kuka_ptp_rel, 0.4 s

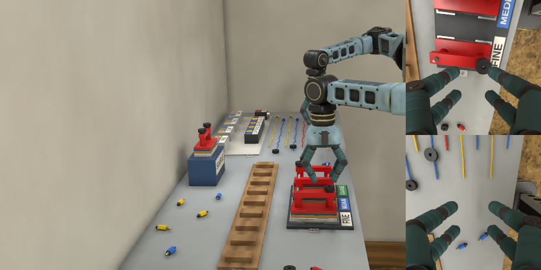R joints 118 80 -123 125 -89 82 45, 381 -312 131, 1 1 -100, -100 2 -1, 38, tips 19 -27 131, 19 27 131, -19 27 131, -19 -27 131. L joints 46 85 -47 126 -94 91 -135, 369 336 135, 0 0 -100, -100 -9 0, 35, tips 18 26 131, 19 -25 131, -19 -25 131, -19 24 131. Torso joints 741. Base. Camera 393 1741 596, 19 -95 -24, -98 -18 -6

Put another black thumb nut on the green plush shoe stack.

R: PTP_REL {A1 -1.13, A2 13.64, A3 3.63, A4 -6.06, A5 -3.74, A6 5.14, A7 -33.95}
R: GRIP(38.3)
L: PTP_REL {A1 0.01, A2 -0.08, A3 -0.01, A4 -0.08, A5 -0.03, A6 0.05, A7 -0.02}
L: GRIP(34.2)
